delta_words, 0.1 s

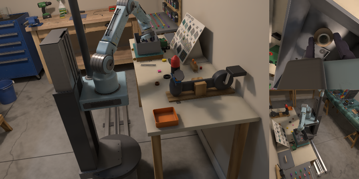R 76 617 1663, 25 94 -24, -71 0 -70, 45. Base. Camera 1539, -6 52 85, 99 11 0

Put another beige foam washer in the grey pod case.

R down 21 close 1 B500500500
